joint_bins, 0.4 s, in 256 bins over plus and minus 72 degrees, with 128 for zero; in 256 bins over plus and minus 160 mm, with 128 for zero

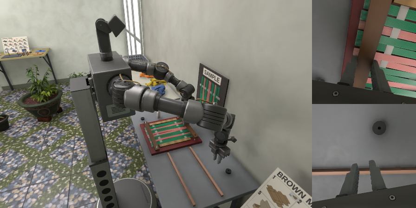R joints 84 46 -118 83 -57 0 -60, 523 -421 92, 0 0 -100, 12 -99 0, 21. L joints 79 -14 -124 47 -59 12 -117, 563 -13 67, 0 0 -100, -100 9 0, 27. Torso joints 932. Base. Camera -61 -970 908, 32 80 -51, 92 -38 -3

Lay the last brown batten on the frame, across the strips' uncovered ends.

128 128 128 128 128 128 128 50 123 125 124 119 131 130 125 42 128 128 128 128
